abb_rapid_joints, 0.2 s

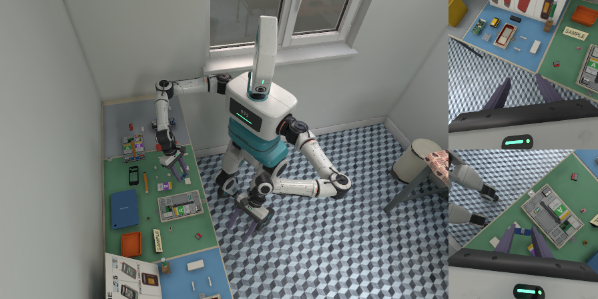R joints 91 35 -96 90 -73 70 -49, 486 -81 907, -7 34 -94, 98 18 0, 43. L joints 93 70 -88 115 -110 75 51, 527 336 982, 50 4 -87, 7 -100 0, 70. Torso joints 350. Base. Camera 950 604 2122, -47 -42 -77, -71 71 5
T_ROB_R: MoveAbsJ [91.3,35.1,-96.5,90.2,-73.4,70.3,-49.1], vmax, fine, tool0;
T_ROB_R: g_MoveTo 43.2;
T_ROB_L: MoveAbsJ [93.4,70.1,-87.9,115.2,-109.8,75.0,51.5], vmax, fine, tool0;
T_ROB_L: g_MoveTo 70.0;
Set_torso [350.3];
Set_base [0.0,0.0,0.0];

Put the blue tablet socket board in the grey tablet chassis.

T_ROB_R: MoveAbsJ [89.7,23.7,-94.3,77.0,-70.7,76.7,-66.8], vmax, fine, tool0;
T_ROB_R: g_MoveTo 40.3;
T_ROB_L: MoveAbsJ [93.5,70.1,-87.9,115.2,-109.7,75.0,51.4], vmax, fine, tool0;
